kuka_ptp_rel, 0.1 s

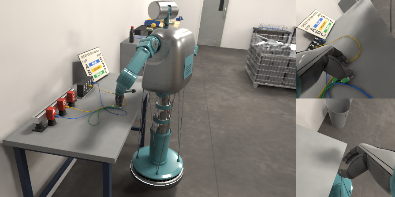R joints -30 56 23 130 57 -87 114, 297 -382 962, 16 62 -77, 6 -78 -62, 31, tips 15 24 124, 21 70 125, 4 69 125. L joints -13 67 -40 126 15 -31 28, 249 240 837, 0 0 -100, -77 64 0, 24, tips 15 -28 124, 21 -66 125, 4 -66 125. Torso joints 404. Base. Camera -617 1549 1615, 40 -82 -42, -88 -46 6

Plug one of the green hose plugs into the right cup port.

R: GRIP(30.6)
L: PTP_REL {A1 0.80, A2 0.22, A3 0.10, A4 -0.77, A5 1.17, A6 0.28, A7 -0.05}
L: GRIP(26.1)
